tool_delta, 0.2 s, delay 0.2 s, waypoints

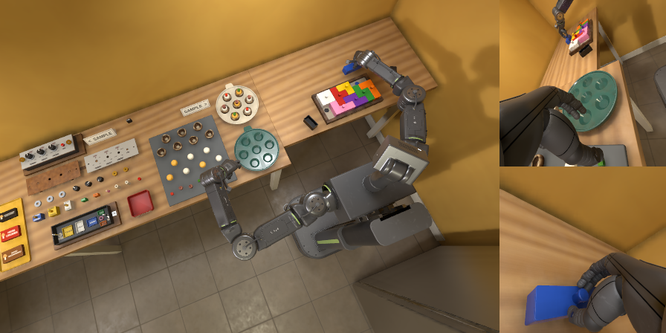R 516 1308 968, 0 100 5, 20 -4 98, 29, tips 12 18 102, 16 59 105, 3 60 105, -7 27 56, -16 28 53. L -133 1202 325, 0 100 0, -62 0 -78, 53, tips 13 -7 105, 18 -73 106, 3 -73 105, -7 -28 56, -16 -28 52. Base. Camera 2175, -5 96 28, 100 5 0

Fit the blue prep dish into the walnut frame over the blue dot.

R499500497505499500502t498498500i500500500m500500500r500500501l501500500 L500501500500500500501t500500500i499499500m500500500r500501501l501500501 B500500500
